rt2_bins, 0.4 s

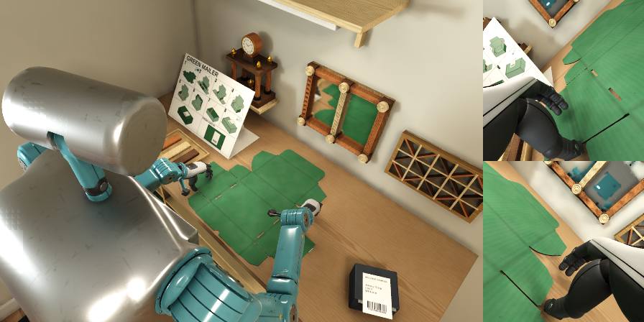R 565 -163 21, 19 0 -98, 98 0 19, 53, tips 14 14 124, 21 82 126, 4 82 125. L 447 237 21, 18 0 -98, -98 1 -18, 56, tips 13 -11 124, 21 -82 126, 4 -82 125. Base. Camera -79 -398 1000, 53 44 -73, 64 -77 0

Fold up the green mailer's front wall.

0 123 123 128 128 128 128 104 129 126 128 128 128 128 128 128 128 115 116 128 128 128 95 112 129 127 128 128 128 128 128 128 128 128 128 128
